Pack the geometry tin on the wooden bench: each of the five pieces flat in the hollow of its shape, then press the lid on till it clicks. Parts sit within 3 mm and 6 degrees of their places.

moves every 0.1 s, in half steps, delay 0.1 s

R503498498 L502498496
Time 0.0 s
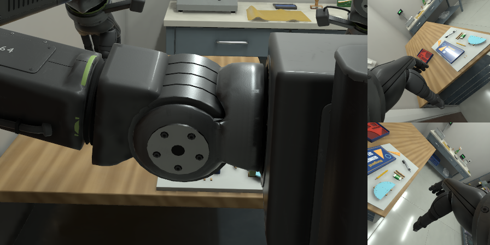C519 R569569504500600500510500600081t513490603i518589604m503590605r489590602l476588586e632514441 L469561482500600500490500400080t513510603i518411604m503410605r489410602l476412586e424531398

B500499502
B502495506
B504490511
R503500498 L503498498 B506485517
B508480523
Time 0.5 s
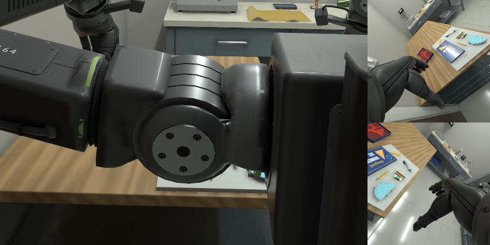C519 R569569506500600500507500600081t513490603i518589604m503590605r489590602l476588586e634514445 L469561480500600500493500400080t513510603i518411604m503410605r489410602l476412586e427530395

B510476529
B512471535
B514467540
B516462545
B518459550
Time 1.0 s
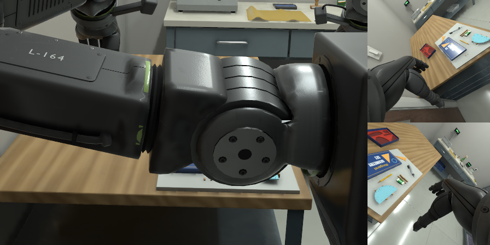C519 R566569513500600500493500600081t513490603i518589604m503590605r489590602l476588586e638514461 L471561474501600500507500400080t513510603i518411604m503410605r489410602l476412586e440530384

B519455555
B521451559
B523448563
B525445567
B526442570
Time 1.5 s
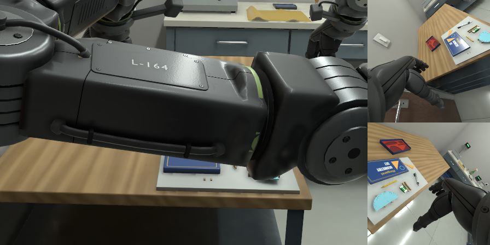C519 R560569523500600500471500596081t513490603i518589604m503590605r489590602l476588586e642514489 L475560464500600500529500404080t513510603i518411604m503410605r489410602l476412586e465530370

B527439573
B529437576
B530436579
B531434581
B531433582
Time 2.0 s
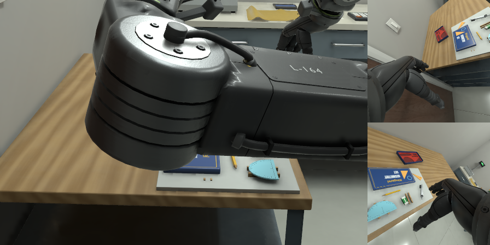C519 R548569534500600500445500584081t513490603i518589604m503590605r489590602l476588586e636514524 L484561454501600500555500416080t513510603i518411604m503410605r489410602l476412586e501531361

B531432583
B532431584
B532431584
B532431584
B532431584
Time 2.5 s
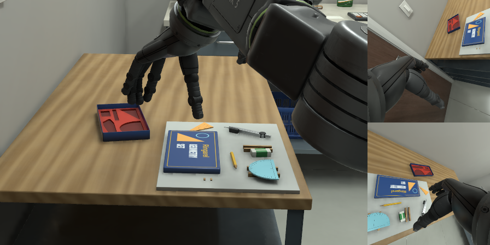C519 R533569542500600500422500563081t513490603i518589604m503590605r489590602l476588586e620514560 L497560446500600500578500437080t513510603i518411604m503410605r489410602l476412586e542531362

B532432584
B531433582
B530435580
B530436577
B529438575
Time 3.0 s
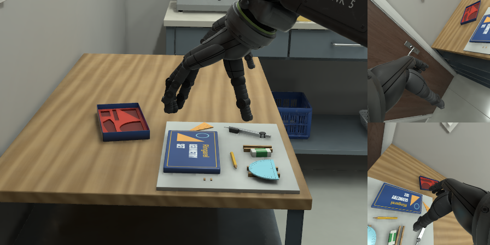C519 R517569545500600500407500537081t513490603i518589604m503590605r489590602l476588586e594514588 L510560443500600500593500463080t513510603i518411604m503410605r489410602l476412586e578531376

B527440572
B525443569
B524446566
B523449562
B521453558
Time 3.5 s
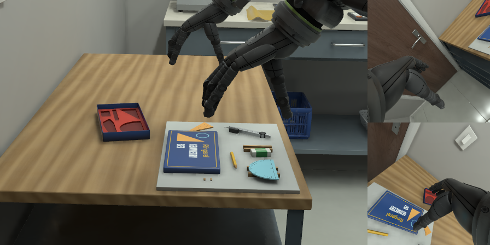C519 R503569544500600500401500512081t513490603i518589604m503590605r489590602l476588586e567514604 L522560443500600500599500488080t513510603i518411604m503410605r489410602l476412586e605531395

B519456553
B517460548
B515464543
B513469538
B511473533
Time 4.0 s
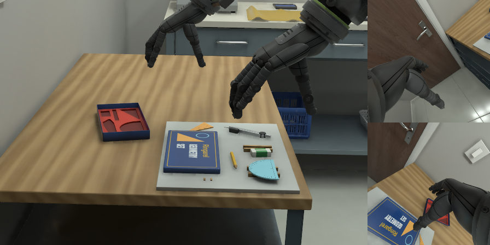C519 R494569541500600500400500495081t513490603i518589604m503590605r489590602l476588586e547514611 L530560445500600500600500505080t513510603i518411604m503410605r489410602l476412586e620531412

B509477527
B507482521
B505487515
B503492510
hold
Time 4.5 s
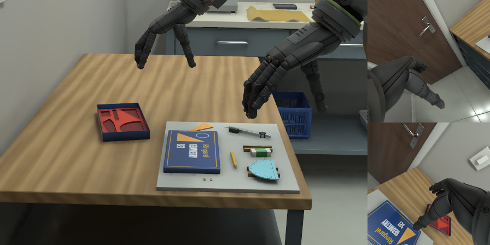C519 R490569539500600500401500488081t513490603i518589604m503590605r489590602l476588586e538514613 L533560446500600500599500512080t513510603i518411604m503410605r489410602l476412586e625531420

hold
hold
Rm500499500
Ri498500500m500487500r500493501l500499501
Ri497500500m500460488r500468497l501483506
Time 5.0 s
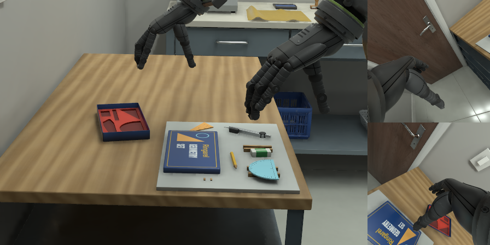C519 R490569538500600500401500488081t513490603i517589604m503587605r489589602l476588586e538514613 L534561445500600500599500512080t513510603i518411604m503410605r489410602l476412586e625531420

Ri496500500m501453471r501447476l505456499
Ri497500500m502463460r502454458l506447476
Rm502484468r501475461l504464460
Ri499500500r500496477l501487466
Rr500499493l500501485
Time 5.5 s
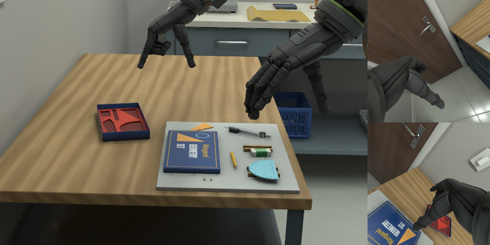C519 R490569538500600500401500488061t513489603i513589604m505537564r491533561l482532555e538514613 L534561445500600500599500512080t513510603i518411604m503410605r489410602l476412586e625531420

Rr501500498l500500496
R512506499t500505501i500495501r501500497l501500498
R529518492500502500500t500509500i500490499e500496490
R553536481500504500500t500512496i500489496r500500497e502484476
R578554471500508500500t500513489i500488489e502482462
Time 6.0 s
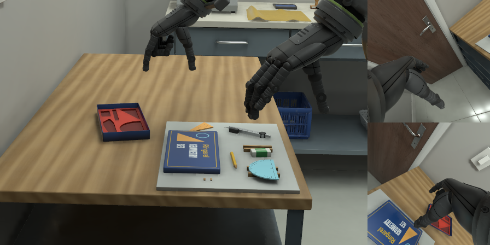C519 R493571537500600500401500488047t513498603i513579603m505537563r492534556l482533551e538513612 L534561446500600500599500512080t513510603i518411604m503410605r489410602l476412586e625531420

R596568463500508500500t501512492i500491495e504478443
R608576459498510501500t501515499i501486498m500500498r500500498l500500498e504480430
R613580458498510501500t500500497i500500496m499500500r500501500l500500499e502490420
R616584459500510500500t499503498i500497499m500500499e497506414
R616584456500510500500t500513494i501489496m500500498r500500498l500500499e496518405
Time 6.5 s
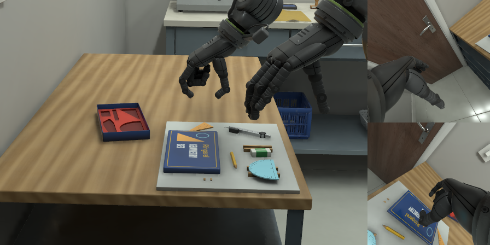C519 R513586529499600500400499495030t513511595i513568595m505537562r492534555l482533549e538510599 L534561445500600500599500512080t513510603i518411604m503410605r489410602l476412586e625531420

R614584457500510500500t499497497i499502497m500500501r500500501l500500501e500522394
R610586458500510500500t500502500i500497498m500499500r500500499l500501500e494546399
R601588462500508500500t500495498i500501497m500500502r500500501l500500501e484578416
R582584470500506500500t500498497i500502498e483588431
R558574481497504500500t500494498i499507499e490574445
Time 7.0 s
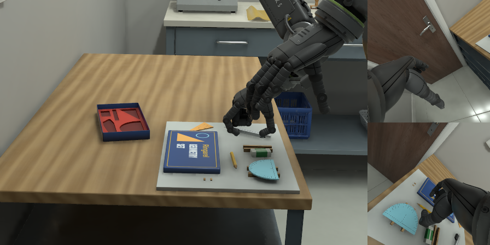C519 R533603520499600500400499501024t513514592i514563592m505537562r492534555l482533550e536520581 L534561445500600500599500512080t513510603i518411604m503410605r489410602l476412586e625530420

R535554490e496550464
R519532496
hold
R506504501500500500500
hold
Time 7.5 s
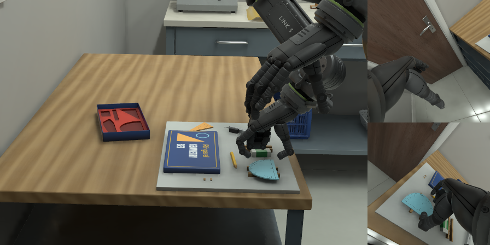C519 R538610519499600499400499502033t513508591i513570592m505537563r492534555l482533550e536526577 L534561446500600500599500512080t513510603i518411604m503410605r489410602l476412586e625530420

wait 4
R501498504
hold
hold
R502498503
hold
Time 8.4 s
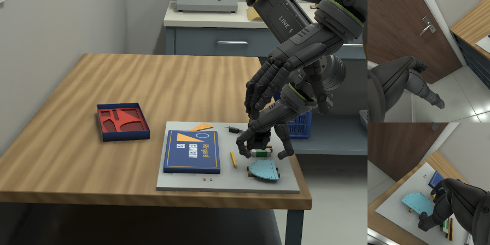C519 R538610519499600500400499502033t513508591i513570592m505537563r492534555l482533550e536526577 L534561445500600500599500512080t513510603i518411604m503410605r489410602l476412586e625531420

hold
R500512500
R499524498
R499530498
R500528500
R501518502
hold
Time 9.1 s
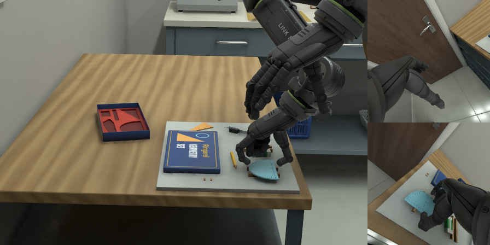C519 R537614518499600500400499502033t513508591i513570592m505537563r492534555l482533550e535529576 L534561445500600500599500512080t513510603i518411604m503410605r489410602l476412586e625531420

hold
hold
hold
R501500502t501505499i501495499
hold
hold
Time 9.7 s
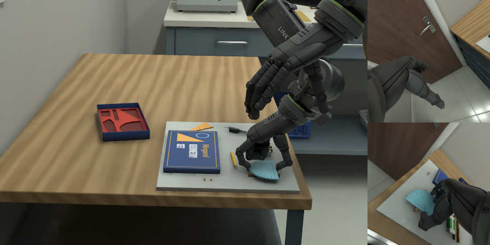C519 R537615518499600500400499502030t514511591i513568592m505537563r492534555l482533550e535530575 L534561445500600500599500512080t513510603i518411604m503410605r489410602l476412586e625531420

R502500503t499502500i500498500
Rt499504499i500495499m500500498r500500499l500500499
Rt499505499i500494499m500500497r500500497l501500498
Rt500505499i501494499
R501500502m500500497l501500498
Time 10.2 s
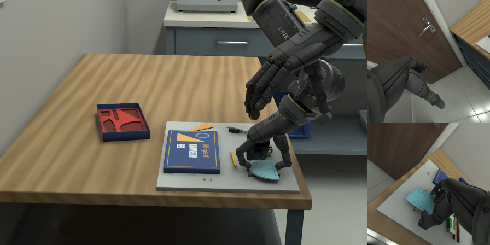C519 R538615518499600500400499502029t513511591i513569592m505537560r492534553l483533548e535530575 L534561445500600500599500512080t513510603i518411604m503410605r489410602l476412586e625530420

Rm500500497r500500498l500500498
hold
Rm500500497r500500498l500500498
hold
Rm500500498r500501498l500501498
hold
R501498502
hold
R501496502m500501499r499501499l500501499
R501488502
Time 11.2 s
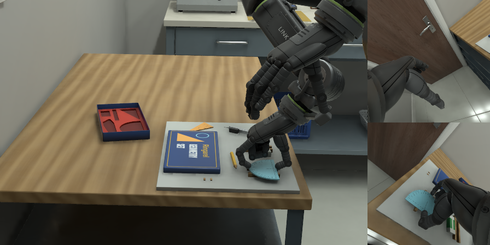C519 R537615518499600500400499502029t513511591i513569592m505537555r492535549l482534544e535530575 L534561445500600500599500512080t513510603i518411604m503410605r489410602l476412586e625531420

R502474503
R489460515499500498500
R464450536499498496500e497452554
R437454560500496493500e497440581
R412466580501492492500e496448604
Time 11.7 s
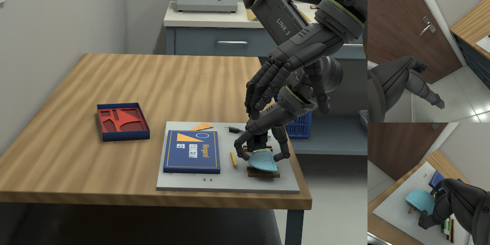C519 R535609521500600499400500502030t513511591i513569592m505538554r491535548l482535543e535523582 L534561445500600501599500512080t513510603i518411604m503410605r489410602l476412586e625530420

R401482591500490490500e495466617
R394492599500490490500e496484621
R392498600500490490500e500492620
R390500601500490490500e504504615
R389500599500490490500e504530615
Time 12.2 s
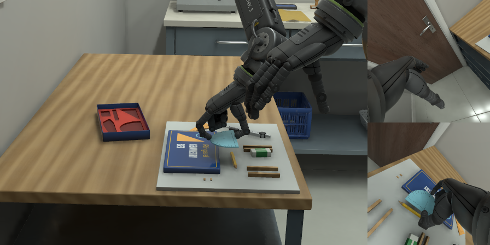C519 R515607538507600500400507495030t513511591i513569592m505538554r491535548l482535543e534519606 L534561446500600500599500512080t513510603i518411604m503410605r489410602l476412586e625531420

R390500601500490490500e507542613
R390500601500490490500
R389502602501490492500e511544583
R389500602501490492500e510546569
R390502601501490492500e509542553
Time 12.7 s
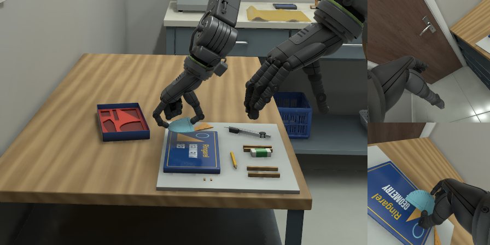C519 R493607558515599501402515488030t513511591i513569592m505538554r491535548l482535543e536527625 L534560446500600500599500512080t513510603i518411604m503410605r489410602l476412586e625531420

R394504599501490492500
R398506595501490492500
R414510582503492493500
R436520561502492496500
R459520539
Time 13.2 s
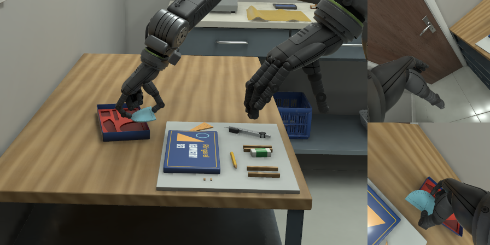C519 R473608576521598503404521483030t513511591i513569592m505538554r491535548l482535543e536534629 L533561446500600500599500512080t513510603i518411604m503410605r489410602l476412586e625531420

R481516521
hold
R498502504500500500500
R501500502
hold
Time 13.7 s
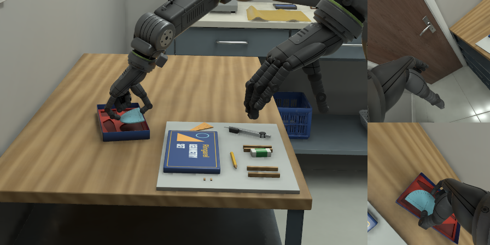C519 R469611579522598504404522481030t513511591i513569592m505538554r491535548l482535543e536537629 L534560446500600500599500512080t513510603i518411604m503410605r489410602l476412586e625531420

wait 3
R503498500
hold
hold
R502508499
R502518499500500503500
R502524499
R503522500
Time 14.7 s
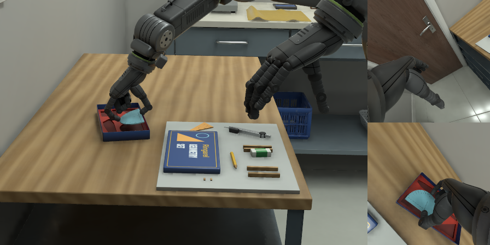C519 R469612579521598504404522481030t513511591i513569592m505538554r491535548l482535543e536538628 L534561446500600500599500512080t513510603i518411604m503410605r489410602l476412586e625531420

R503516500
hold
R501502502
hold
hold
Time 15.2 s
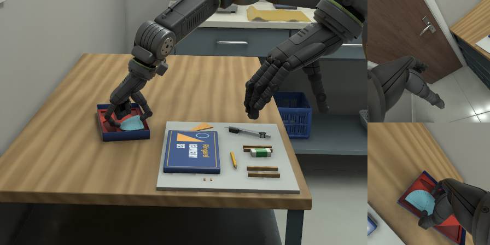C519 R469615579521598504404521481030t513511591i513569592m505538554r491535548l482535543e536539628 L534561446500600500599500512080t513510603i518411604m503410605r489410602l476412586e625531420

Rt500502499i500497499
Rt500500501i500499500
Rt500499500i500501501
Rt499498500i500502503
Rt500497500i500502502m500500501r500500501l500500501
Rt500497501i500500499m500499504r500500503l500498502
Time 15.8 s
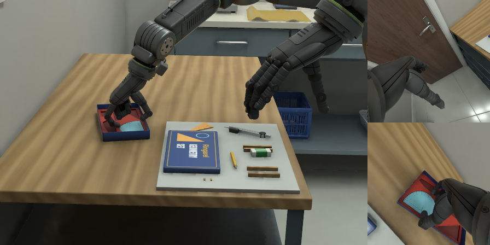C519 R469615579521598504404521481032t513510591i513570594m505538554r491535548l482535543e536539628 L534561446500600500599500512080t513510603i518411604m503410605r489410602l476412586e625531420

R502492503t500498501m500500505l501498503
R502482503i500500499m500500505r500500503l500499502
R503472500m500500504r500500503l500500502e502482499
R503464500m500499503r500500502
R503468500m500499502r500500502
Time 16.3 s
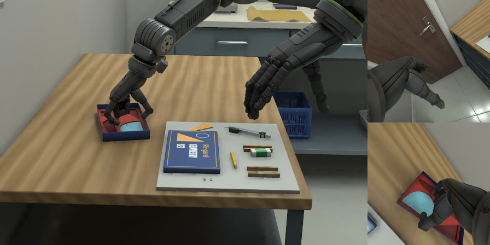C519 R469612579521598504404521481034t513508592i513570593m505537561r491535553l482533547e536537628 L534561446500600500599500512080t513510603i518411604m503410605r489410602l476412586e625531420

R501476502l501500501
Rl501500501
Rr500499501l500500501
Rl500500501
Rl500500501
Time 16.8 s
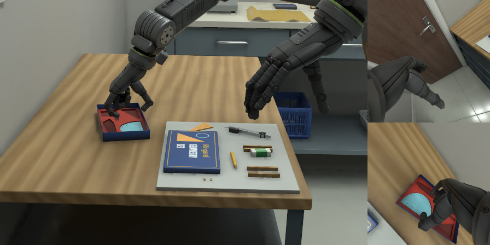C519 R469609579521598504404521481033t513508592i513570593m505536562r491534555l482533549e536535629 L534561446500600500599500512080t513510603i518411604m503410605r489410602l476412586e625531420

Rr500499501
R508498497500492500500t500505498i500495499l501500501
R516498488500478500500t501511498i501489499
R531498478500460500500t501511498i501489499
R543498467500440500500t501511500i501489500
R553496457500424500500t501508500i501495500
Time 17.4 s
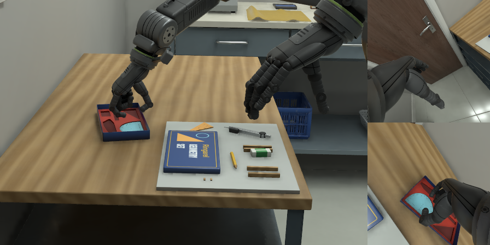C519 R473609576520598508409521465016t514519590i514559592m505536562r491534556l482533550e537536630 L534561446500600500599500512080t513510603i518411604m503410605r489410602l476412586e625531420

R558496451498412501500i501495500e503514510
R561494448498406501500t501503500i501496500e502512506
R565494446497404500500t499498500i500496499
R566494448497404500500t500505497i502489495m500500499r500500498l500500499
R566496448499404498500t500501500i500499500m500500501r501500500l500500501
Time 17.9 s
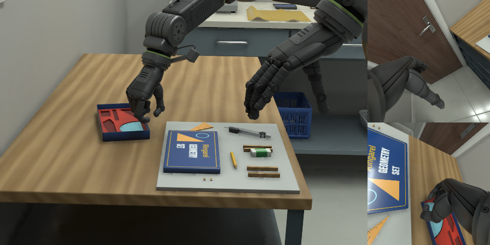C519 R484608566511598518446521419007t514524590i515551591m505536562r491534555l482533550e537538632 L534561446500600500599500512080t513510603i518411604m503410605r489410602l476412586e625531420

R566496448497404500500t501504498i501496499m500501500r500500499l500500501
R566496448499404498500t500500501i499505502m500500501r500500501l500500501e489520474
R566496448497404500500i499503501
R566494448499404498500
R566494448497404500500
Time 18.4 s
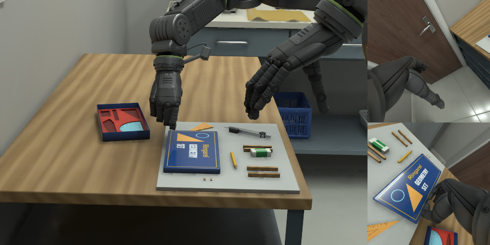C519 R496607555499598520506520402005t515527590i515552591m505536562r492534555l482533550e535543627 L534561446500600500599500512080t513510603i518411604m503410605r489410602l476412586e625531420

R565494451499404498500e482514451
R565496451499404498500e483512446
R564496452499404498500e484508440
R564496452499404498500e482502434
R564494452499404498500e486480426
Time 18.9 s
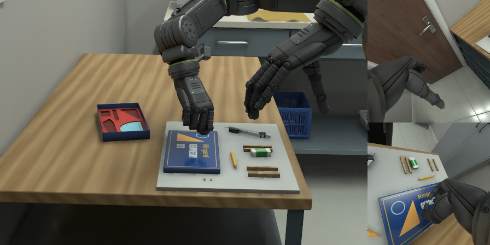C519 R508607545487598515564520426005t515527590i515552591m505536563r492534556l482533550e532545617 L534561446500600500599500512080t513510603i518411604m503410605r489410602l476412586e625531420

R565494451499404498500e488460415
R564496452499406498500e492446407
R562502453499408498500e497454406
R557510456499412498500e501466408
R549520462499426498500e503482419
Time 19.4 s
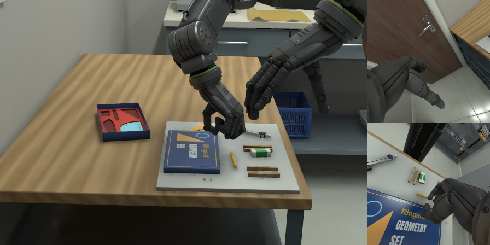C519 R520607535481598504596519478005t515527590i515552591m505536563r492534556l482533550e530537600 L534561445500600500599500512080t513510603i518411604m503410605r489410602l476412586e625531420

R537532473500444500500e503498436
R524532485500464500500
R513522493
hold
hold
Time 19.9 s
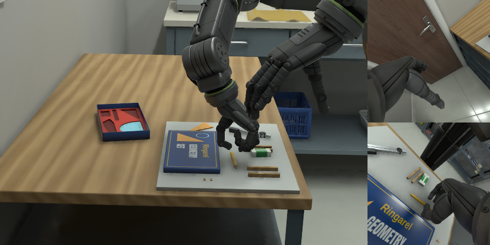C519 R524612531481598499598519504005t515527590i515552591m505536563r492534556l482533550e531537592 L534561446500600500599500512080t513510603i518411604m503410605r489410602l476412586e625531420

hold
hold
R500512507
R498524511
R498530511
R499528508
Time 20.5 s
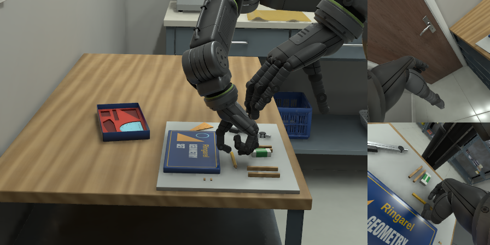C519 R524615532481598499598519504005t515527590i515552591m505536563r492534556l482533550e530539592 L534561446500600500599500512080t513510603i518411604m503410605r489410602l476412586e625531420

R499518506
R501510504
hold
hold
hold
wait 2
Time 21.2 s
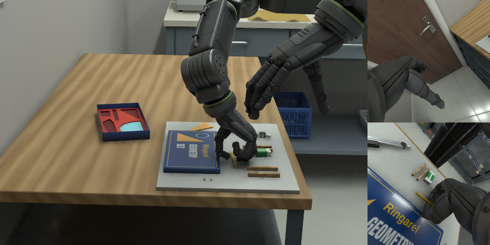C519 R524617532481598499598519504005t514527590i515552591m505536562r492534556l482533550e530540593 L534561445500600500599500512080t513510603i518411604m503410605r489410602l476412586e625531420

hold
Ri500501501
hold
hold
R502502503
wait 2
Rt500505500i500496501
hold
Ri500495500
Rt500503500i501495500
Rt500502500i501495500
Rt500499499i500499500
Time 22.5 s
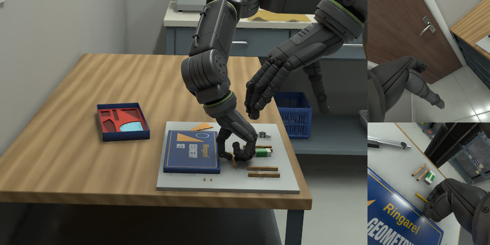C519 R524617532481598499598519504000t514531591i516546592m505536562r492534556l482533550e530541593 L534561446500600500599500512080t513510603i518411604m503410605r489410602l476412586e625531420

Rt500502497i500498498m500500498r500500498l500500498
Rt501503497m500500497
Rt501505498i501496498r500500497l501500498
Rm500500497l501500498
Rm500500497r500500498
